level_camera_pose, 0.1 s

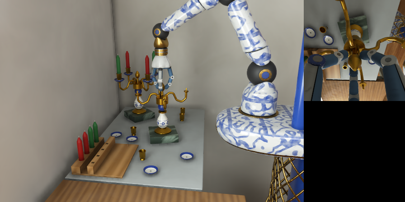R 36 336 1263, 0 100 -1, 78 -1 -62, 29, tips 0 -22 146, 17 11 146, -22 11 147. Base. Camera 1395, -1 30 95, 100 3 0
R509584566500600499578499438029t500500500i500500500m500500500 B500500500

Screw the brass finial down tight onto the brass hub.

R509584566500600499581500441029i500501500
